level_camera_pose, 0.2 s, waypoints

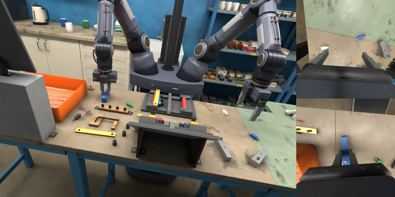R -175 456 758, 0 100 0, 100 0 3, 20. L 470 385 600, 0 100 0, -2 0 -100, 110. Base. Camera 487, 5 52 85, 100 -10 0
R456614440500600500600500503020 L618596400500600500498500400110 B500500500

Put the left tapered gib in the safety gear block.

R456611440500600500600500502000 L615596396
